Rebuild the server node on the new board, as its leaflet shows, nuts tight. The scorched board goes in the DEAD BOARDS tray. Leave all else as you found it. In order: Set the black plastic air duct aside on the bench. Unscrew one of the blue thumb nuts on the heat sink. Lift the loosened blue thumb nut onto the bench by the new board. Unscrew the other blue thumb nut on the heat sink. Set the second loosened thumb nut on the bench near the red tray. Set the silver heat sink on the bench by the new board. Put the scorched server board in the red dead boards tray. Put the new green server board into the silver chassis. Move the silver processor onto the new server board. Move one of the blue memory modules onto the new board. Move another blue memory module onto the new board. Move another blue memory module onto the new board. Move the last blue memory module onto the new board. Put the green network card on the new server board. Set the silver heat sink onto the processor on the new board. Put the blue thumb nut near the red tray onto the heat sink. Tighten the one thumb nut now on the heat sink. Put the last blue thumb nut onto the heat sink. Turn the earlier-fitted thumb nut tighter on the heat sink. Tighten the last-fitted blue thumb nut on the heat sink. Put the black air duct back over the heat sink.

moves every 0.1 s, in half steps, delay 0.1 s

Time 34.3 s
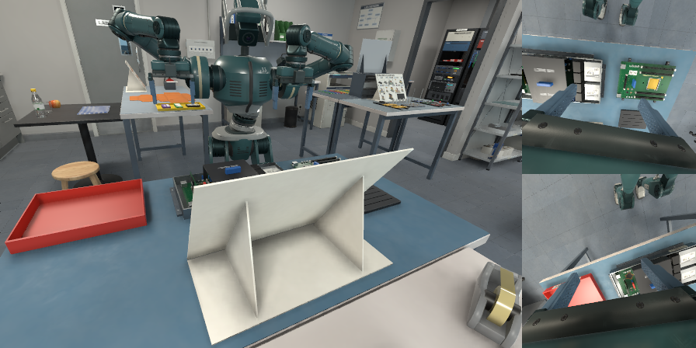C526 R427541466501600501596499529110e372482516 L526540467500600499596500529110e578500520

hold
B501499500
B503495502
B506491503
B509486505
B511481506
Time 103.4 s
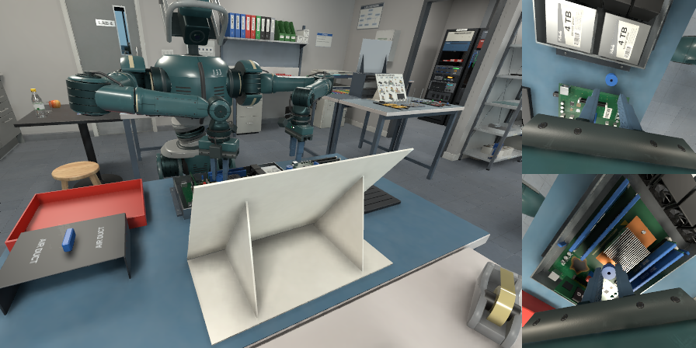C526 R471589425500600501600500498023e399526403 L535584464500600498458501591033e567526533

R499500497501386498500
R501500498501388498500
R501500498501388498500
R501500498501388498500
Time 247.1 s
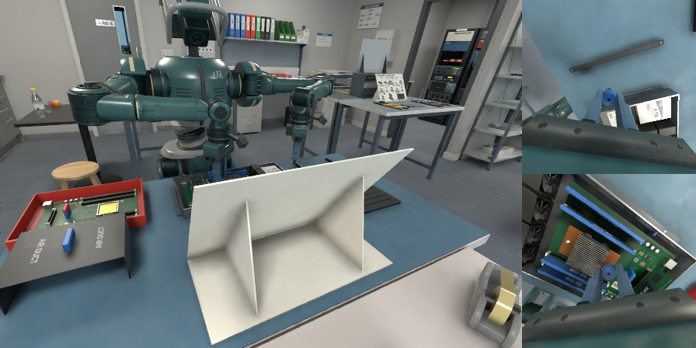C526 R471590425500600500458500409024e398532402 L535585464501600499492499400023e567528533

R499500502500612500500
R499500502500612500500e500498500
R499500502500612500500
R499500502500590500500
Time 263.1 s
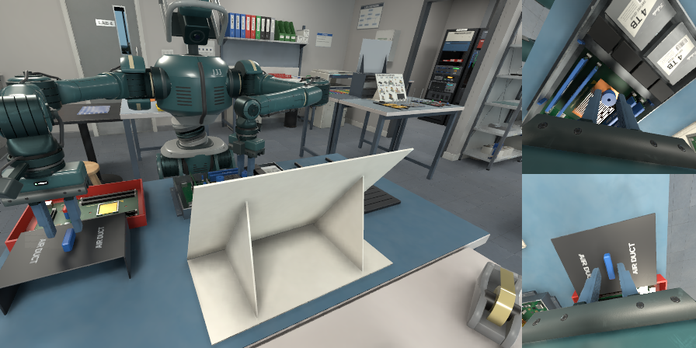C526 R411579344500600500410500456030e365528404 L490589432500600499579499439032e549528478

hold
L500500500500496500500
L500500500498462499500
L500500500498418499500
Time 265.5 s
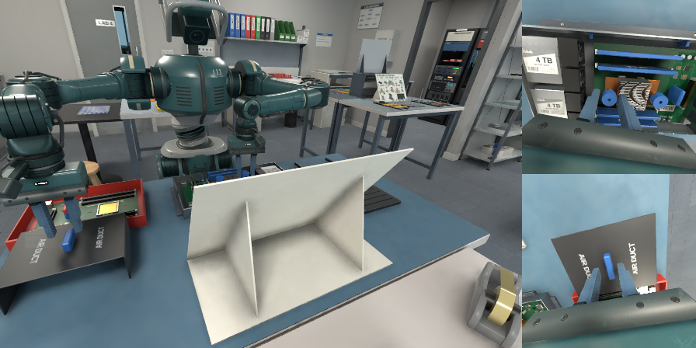C526 R411579344500600500410500456030e365528404 L490589432501600499407500463034e549530478

L500500500500390500500
L500500500500388500500
L500500500500388500500
L500500500498390499500
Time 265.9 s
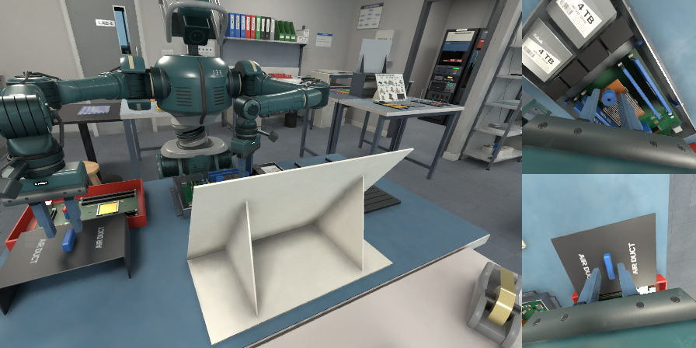C526 R411579344500600500410500456030e365528404 L490589432500600499465499406034e549530478

L500500500498426499500
L500500500500470500500
hold
hold
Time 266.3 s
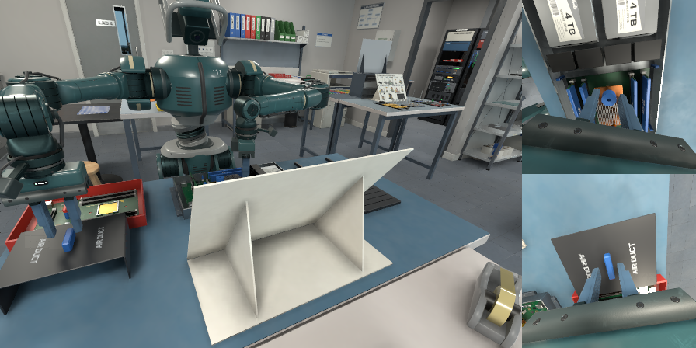C526 R411579344500600500410500456030e365528404 L490589432501600499508498400034e549530478

L500500500500500500485
hold
hold
hold
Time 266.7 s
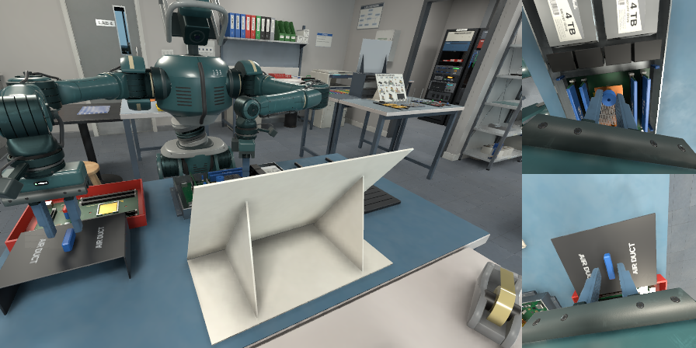C526 R411579344500600500410500456030e365528404 L490589432501600499508499400023e549530478

L500500500500504500500
L500500500500538500494
L500500500500582500500
L500500500500606500500
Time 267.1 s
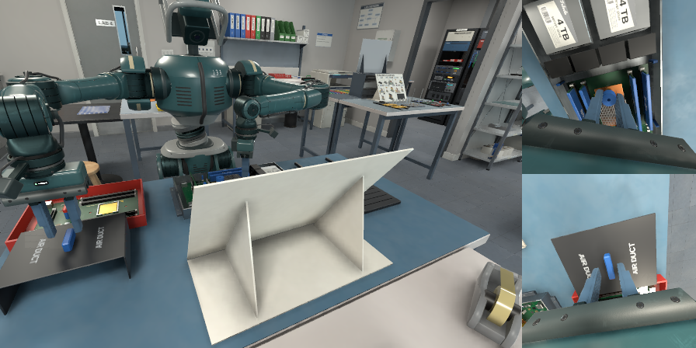C526 R411579344500600500410500456030e365528404 L490589432501600499489499401023e549530478

L499500502500612500500e500492500
L499500502500612500500
L499500502501612498500
L499500502501612498500
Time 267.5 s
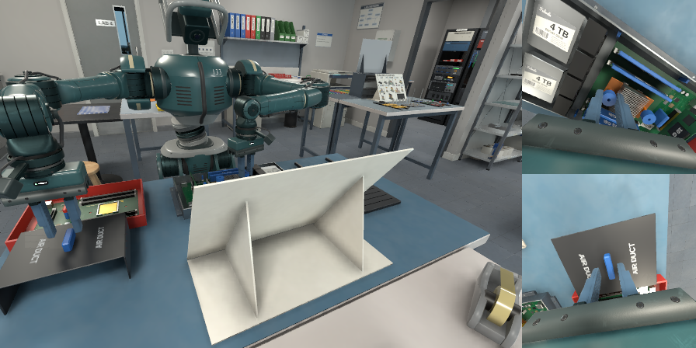C526 R411579344500600500410500456030e365527404 L490589432500600498419499441023e549529478

L499500502502612501500
L500500500502614501500
L500500500500612500500
L502500501500612500500e502494501
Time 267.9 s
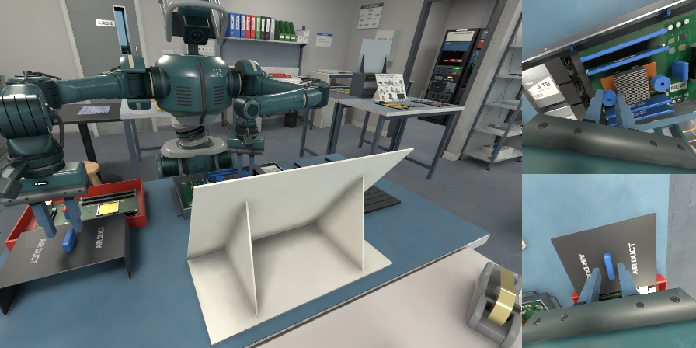C526 R411579344500600500410500456030e365527404 L490589432501600498402501521023e549529478

L502500501501612498500
L502500501501612498500
L502500501501612498500
L502500501500612500500
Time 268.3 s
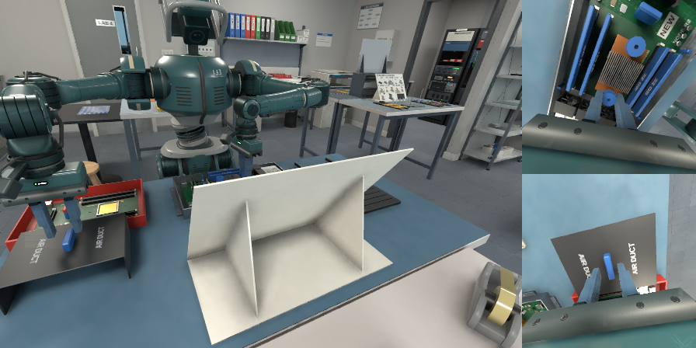C526 R411579344500600500410500456030e365528404 L490589432500600498450502587023e549529478

L502500501501612498500e498490499
L502500501501612498500
L502500501501612498500
L502500501501612498500
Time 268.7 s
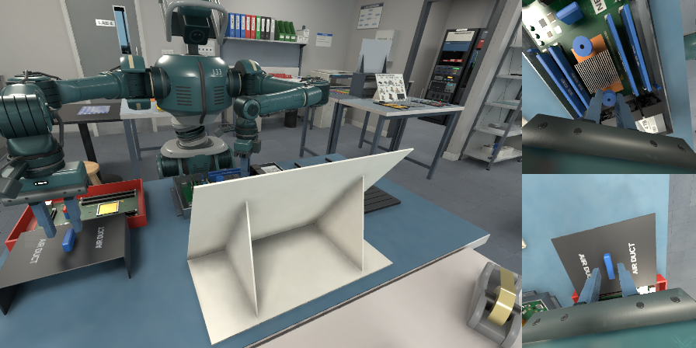C526 R411579344500600500410500456030e365527404 L490589432500600498531502595023e549528478

L502500501501614498500
L502500501501612498500
L502500501501612498500
L500500500501612498500
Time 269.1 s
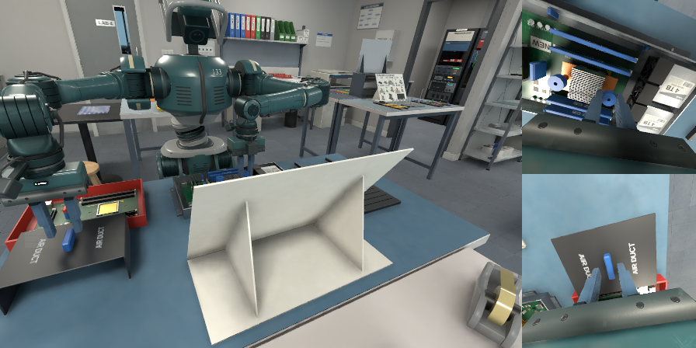C526 R411579344500600500410500456030e365527404 L490589432500600498591501541023e549528478

L500500500501612498500e495492496
L500500500501614498500
L500500500501610498500
L500500500499576497500
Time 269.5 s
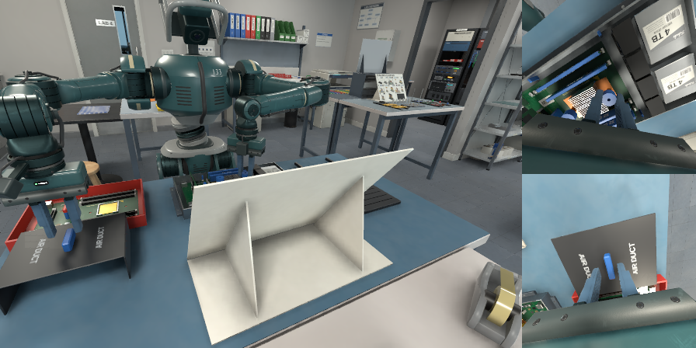C526 R411579344500600500410500456030e365527404 L490589432500600499592500460023e549527478

L500500500498532499500
hold
hold
L500500500500500500510
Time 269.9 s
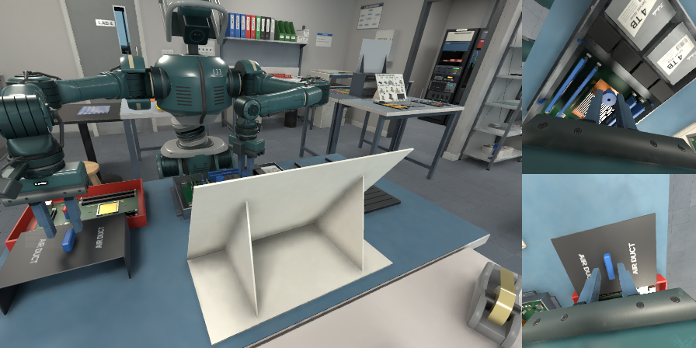C526 R411579344500600500410500456030e365527404 L490589432500600499579499439023e549528478

hold
hold
hold
L500500500498496499500
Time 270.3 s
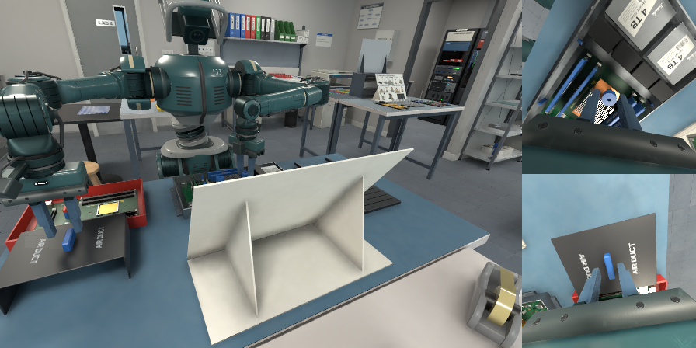C526 R411579344500600500410500456030e365527404 L490589432500600499579499439033e549528478

R499504502 L500500500498462499500
R498510504 L500500500500418500500
R499516502 L500500500500394500500
R500522500 L500500500500388500500e500496500
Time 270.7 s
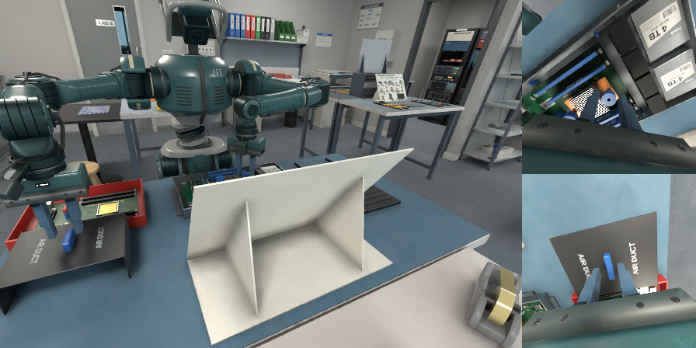C526 R411580345500600500410500455030e364528405 L490589432501600498597499475033e549528478

R500522500 L500500500500386500500
R500520500 L500500500500388500500
R500514500 L500500500499388502500
R500510500 L500500500499388502500
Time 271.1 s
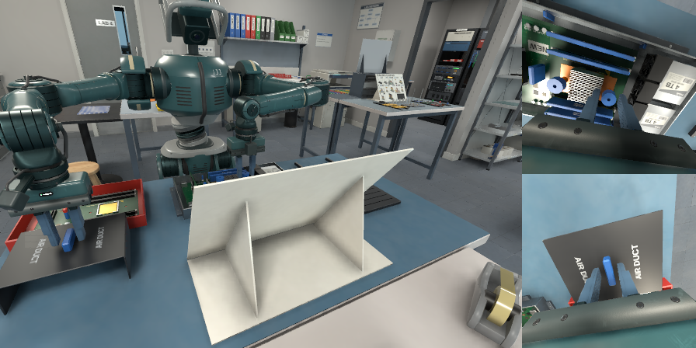C526 R411584345500600500410500456030e364530405 L490589432501600499589500546033e549528478

R500506500 L500500500500386500500
L500500500500386500500e496498498
L500500500500388500500
L500500500500388500500
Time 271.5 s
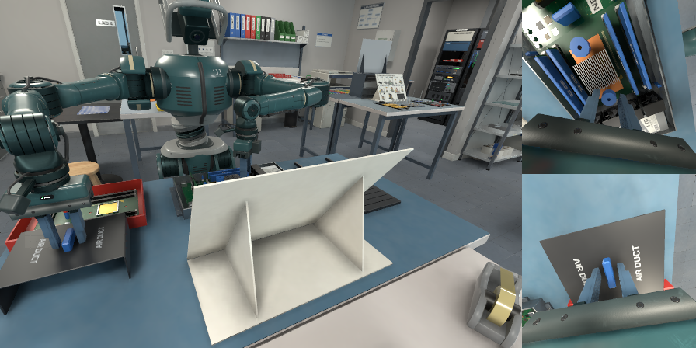C526 R411586345500600500410500456030e364530405 L490589432501600499515501599033e549528478

L500502500500388500500
L500500500498388499500
L500500500498388499500
L500500500500388500500e502498501
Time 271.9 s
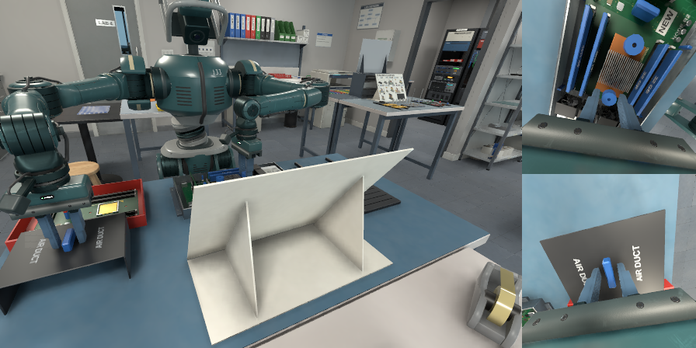C526 R411586345500600500410500456030e364530405 L490589432501600499436502577033e549529478

L500500500500388500500
L500500500500388500500
L500500500500390500500
L500500500498388499500
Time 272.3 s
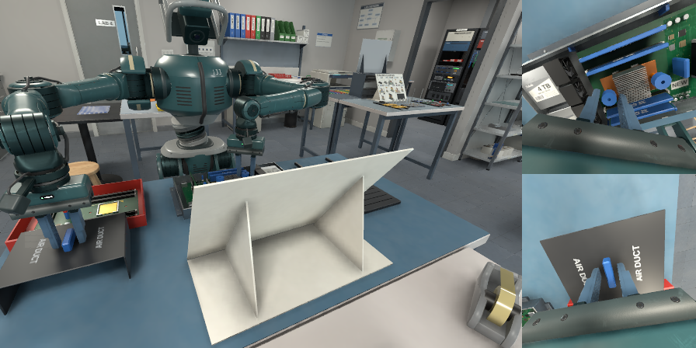C526 R411586345500600500410500456030e364530405 L490589432501600499400501504033e549529478

L500500500498388499500
L500500500500388500500e502496501
L500500500500388500500
L500500500500388500500
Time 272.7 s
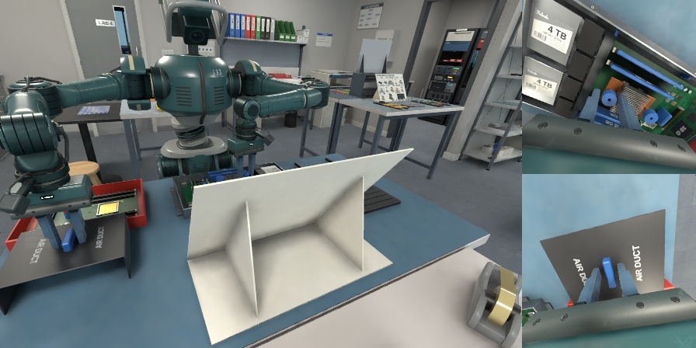C526 R411586345500600500410500456030e364530405 L490589432501600499429500429033e549530478

L500500500500386500500
L500500500500390500500
L500500500500424500500
L500500500500470500500
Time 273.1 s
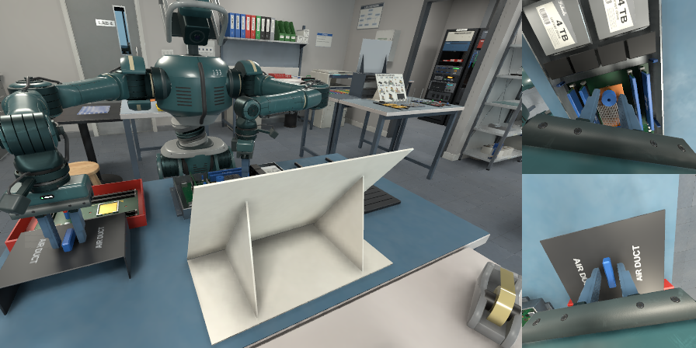C526 R411586345500600500410500456030e364530405 L490589432501600499502499400033e549530478

hold
hold
R500500500500500500470 L500500500500500500486
hold
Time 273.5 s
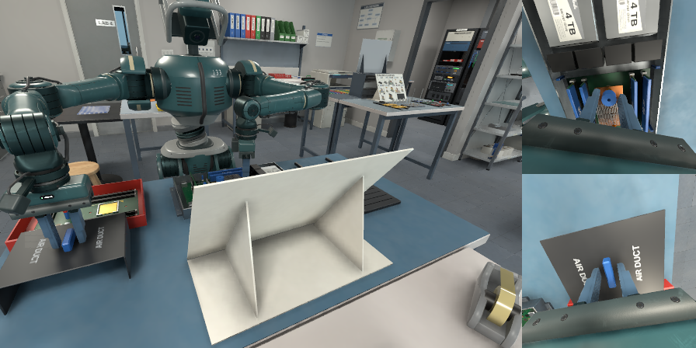C526 R411586345500600500410500456030e364530405 L490589432501600499508499400031e549530478

hold
hold
hold
L500500500500502500494
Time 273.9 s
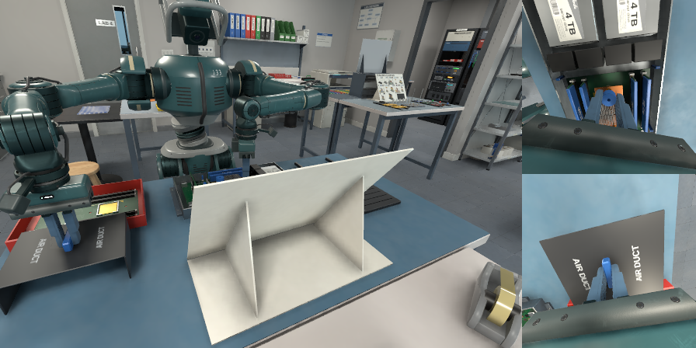C526 R411586345500600500410500456012e364530405 L490589432501600499509499400023e549530478

R500496500 L500500500500518500500
R500484500 L500500500500560500500
R501466503500498500500 L500500500500596500500
R501446503500494500500 L499500502500610500500e502490501
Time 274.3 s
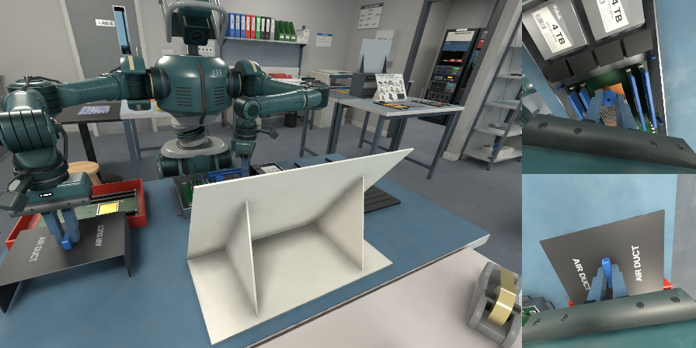C526 R411584345500600500411500455011e364530405 L490589432501600499479499402023e549530478

R504438506499488502500 L499500502500612500500
R505446513499476502500 L499500502500614500500
R508458520499468502500 L499500502500614500500
R510468525500464500500 L499500502500612500500
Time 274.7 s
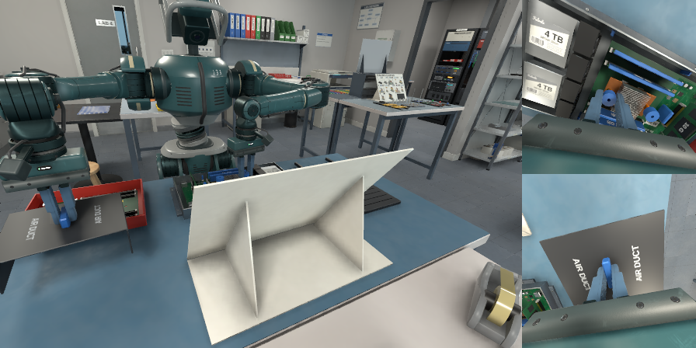C526 R412572347499600499417499444011e364525405 L490589432501600498413500450023e549529478

R512474530500462500500 L499500502500612500500
R513480533501462503500 L499500502501612498500
R515484534501464503500 L501500503501612498500e499492497
R514488536501464503500 L501500503501612498500
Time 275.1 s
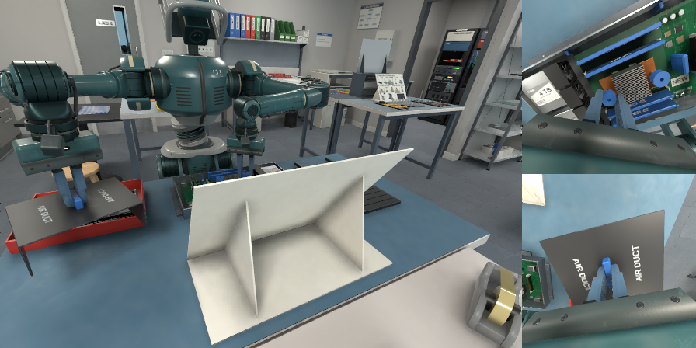C526 R414567353498600499436498423011e361523406 L490589432501600498405501531023e549530478

R513490537500462500500 L501500503500612500500
R516492536502462501500 L502500501502612501500
R516492536501464503500 L502500501501614498500
R516494536501464503500 L502500501501612498500
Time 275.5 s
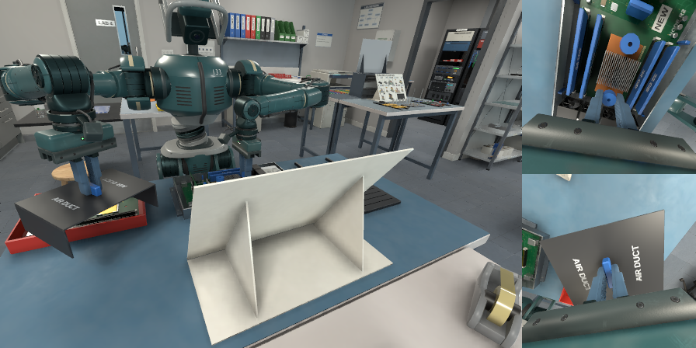C526 R417565361497600498460498408011e359523407 L490589432500600499459501591023e549529478

R516496536501462503500 L502500501500612500500
R516496536501462503500 L502500501500612500500e502494501
R516496536501462503500 L502500501501612498500
R515496538502464501500 L502500501501612498500
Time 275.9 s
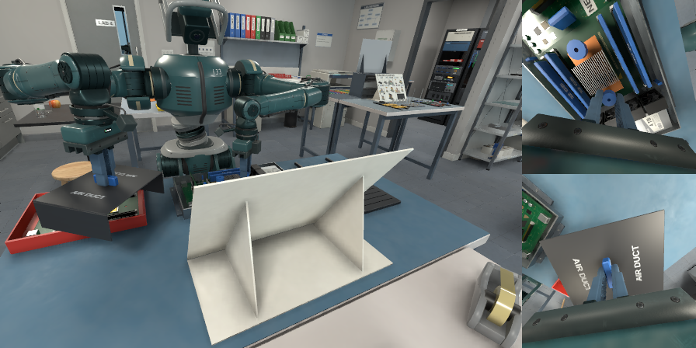C526 R421564369496600497488497401011e358522407 L490589432500600498541501591023e549528478

R515498538504464502500 L502500501501612498500
R516500536503462504500 L502500501501612498500
R516502536501462503500 L502500501501614498500
R514504536501464503500e500504500 L500500500501612498500e497492496
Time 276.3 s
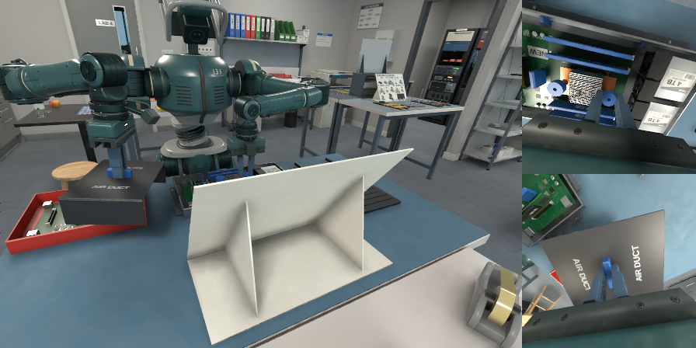C526 R424564377495600497516498401011e358522407 L490589432500600498595500531023e549528478

R514508536502466501500e503502499 L500500500501612498500
R513512533504470502500e503502499 L500500500501612498500
R510518525501478503500e503500499 L500500500501596498500
R507524517501486503500e503504499 L500500500498554499500
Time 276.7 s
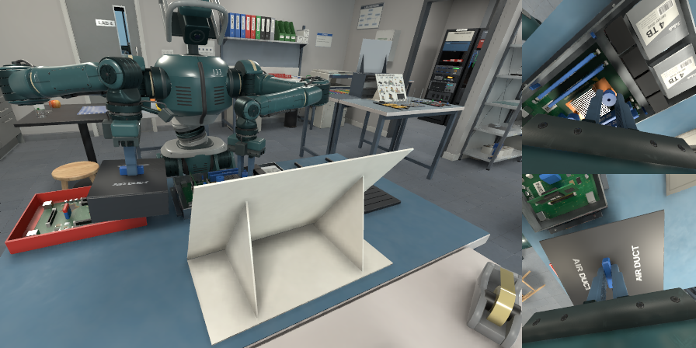C526 R427567384494600497539500408011e358523407 L490589432500600499587499451023e549527478

R504520511500492500500e500506500
R502510505e500506500
hold
hold
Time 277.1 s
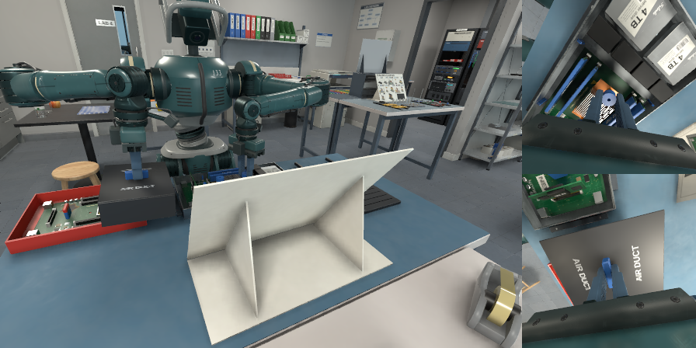C526 R427570386493600497544500410011e358524407 L490589432500600499580499439023e549528478

hold
L500500500500500500510
hold
hold
hold
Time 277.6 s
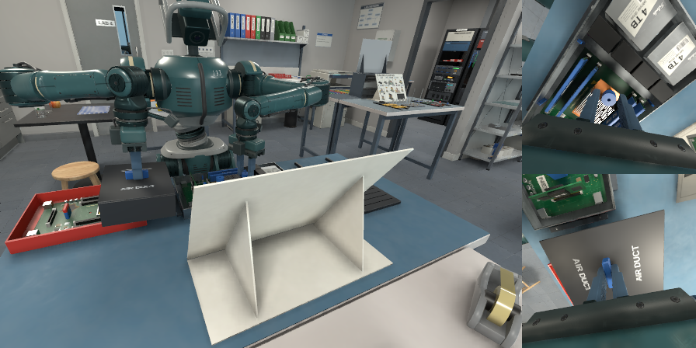C526 R427570386494600497544500410011e358524407 L490589432500600499580499439033e549528478

L500500500498484499500
L500500500498442499500
L500500500500406500500
L500500500500392500500
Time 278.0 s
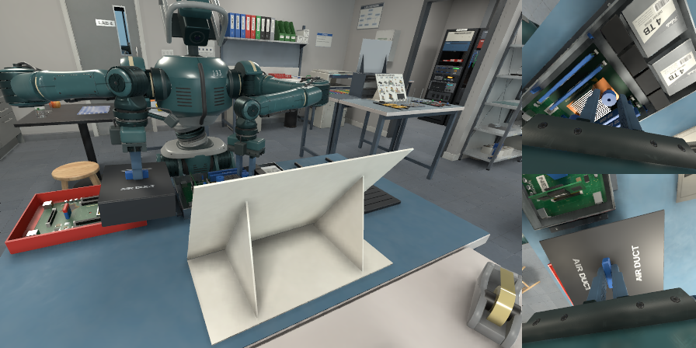C526 R427570386494600497544500410011e358524407 L490589432501600498593499464033e549528478

L500500500500392500500e499498497
Re500498500 L500500500500392500500
L500500500500392500500e500496500
L500502500499390502500
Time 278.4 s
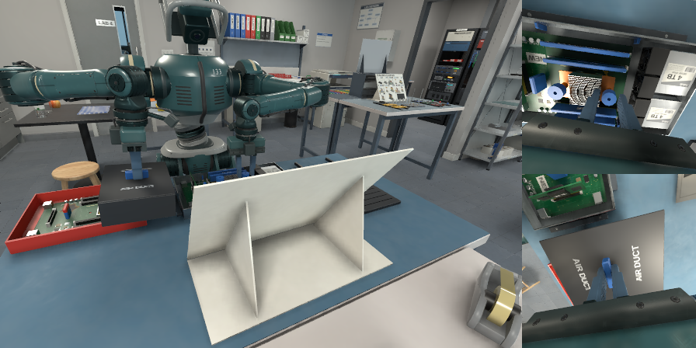C526 R427570386494600497544500410011e358523407 L490589432501600498594500533033e549528478

L500498500499392502500
L502500501500392500500
L500500500500392500500
L500500500500392500500
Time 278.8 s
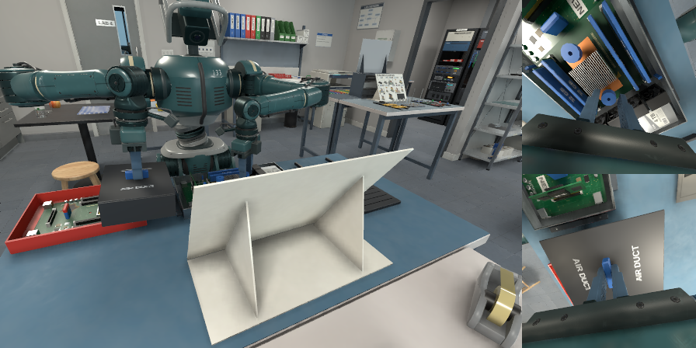C526 R427570386494600497544500410011e358524407 L490589432501600499531501595033e549528478

L499500502500394500500
L500500500500392500500e500496500
L500500500500392500500
L500500500498392499500
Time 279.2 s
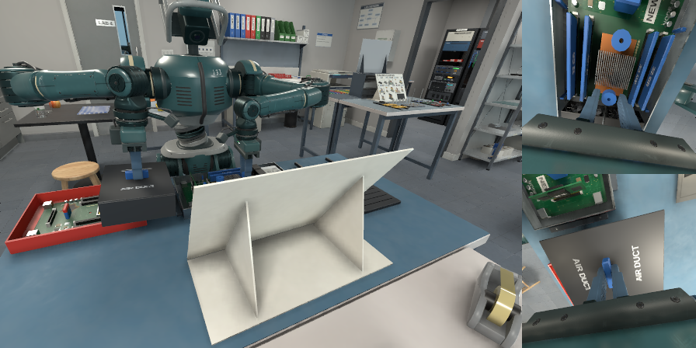C526 R427570386494600497544500410011e358524407 L490589432501600499453501588033e549529478

L500502500498392499500
L500500500499392502500
L500500500499390502500
L500498500500392500500
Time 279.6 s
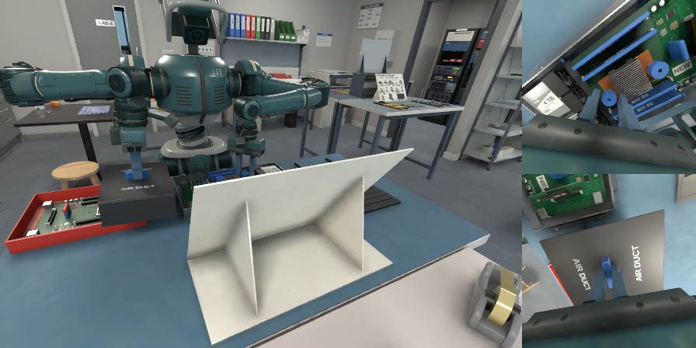C526 R427570386494600497544500410011e358524407 L490589432500600499404501527033e549529478

L500500500500392500500e497494496
L500500500500392500500
L500500500500392500500
L499500502500392500500
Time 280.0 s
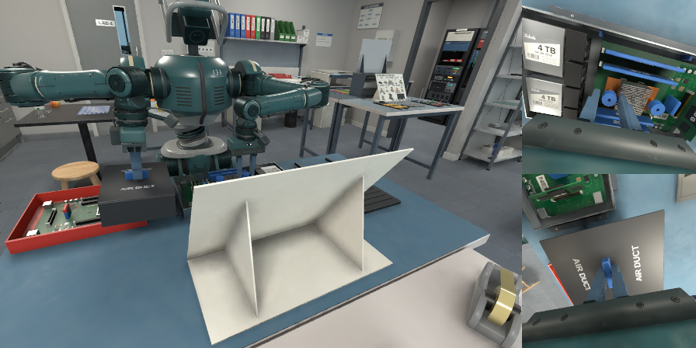C526 R427570386494600497544500410011e358524407 L490589432500600499414500449033e549529478

L500500500500392500500
L500500500500392500500
L500500500500408500500
L500500500500450500500
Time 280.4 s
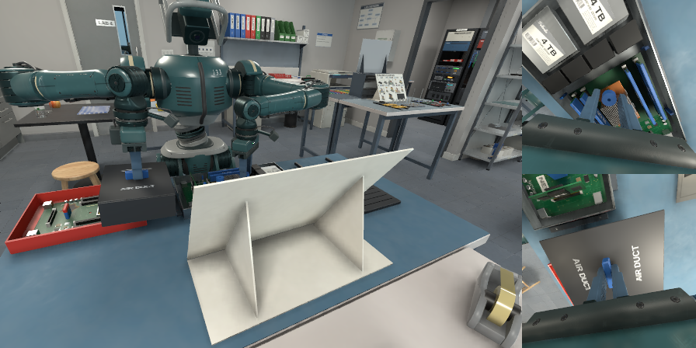C526 R427570386494600497544500410011e358524407 L490589432500600499476499403033e549530478

hold
hold
L500500500500500500484
hold
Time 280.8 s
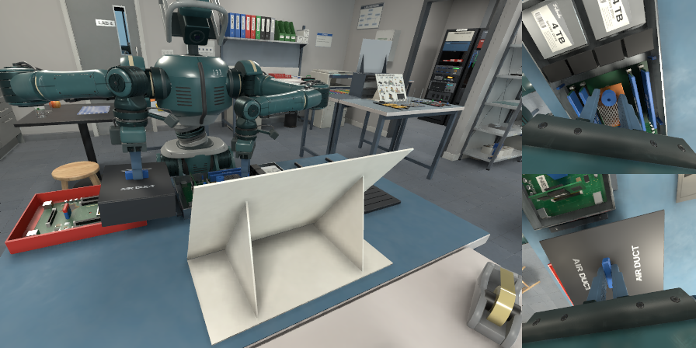C526 R427570386494600497544500410011e358524407 L490589432500600499490499401033e549530478

hold
hold
L500500500500504500500
L500500500500536500500
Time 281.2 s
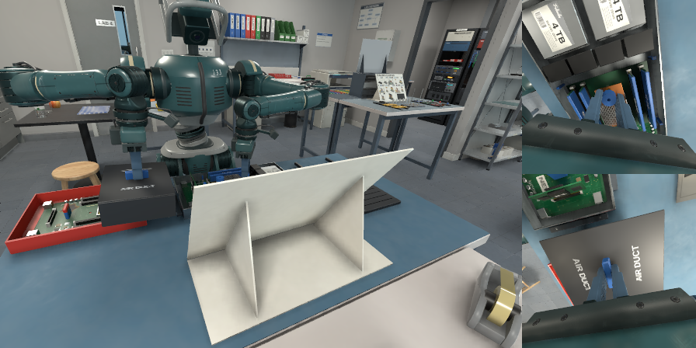C526 R427570386494600497544500410011e358524407 L490589432500600499489499401024e549530478

L500500500500578500490
L500500500500604500500
L500500500500608500500e500494500
L500500500500608500500
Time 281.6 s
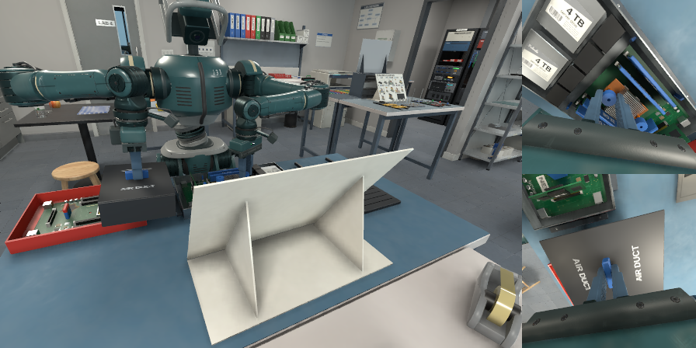C526 R427570386494600497544500410011e358524407 L490589432500600499436499423024e549531478

L500500500501608498500
L500500500501610498500
L500500500500608500500
L502500501501608498500
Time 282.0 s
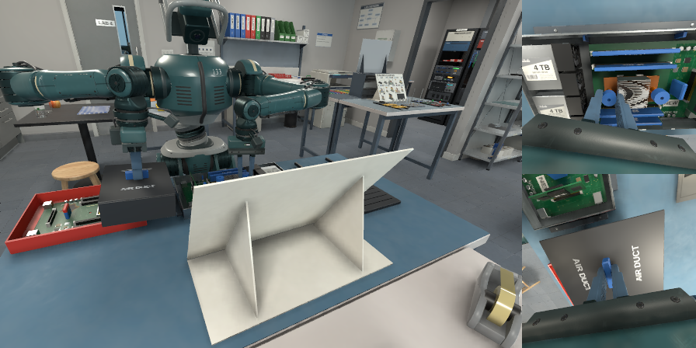C526 R427570386494600497544500410011e358523407 L490589432500600499400500493024e549530478

L502500501501608498500e499490497
L502500501500610500500
L502500501500610500500
L502500501501608498500
